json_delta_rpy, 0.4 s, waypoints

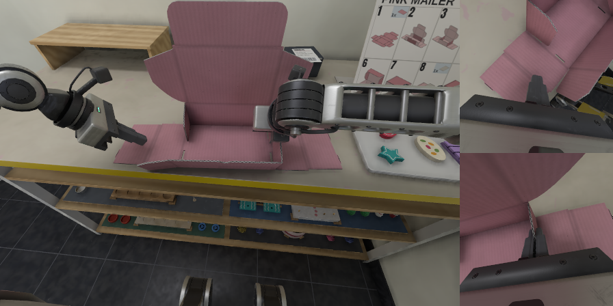R 485 -69 45, 63 2 -78, 3 -100 0, 2. L 410 249 49, 32 -48 -82, -84 -55 -1, 0. Base. Head 5 50. Camera 116 7 372, 64 6 -76, 9 -100 0

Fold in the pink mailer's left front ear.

{"right": {"position": {"x": -0.1, "y": 0.7, "z": -7.8}, "rotation": {"roll": -0.2, "pitch": 0.7, "yaw": 0.4}, "grip": 0.00}, "left": {"position": {"x": -67.4, "y": 13.4, "z": -4.9}, "rotation": {"roll": -1.2, "pitch": -0.3, "yaw": -2.7}}, "base": {"forward": 0.2, "left": 0.0, "turn_left": 0.0}, "head": {"pan": 0.1, "tilt": -0.1}}
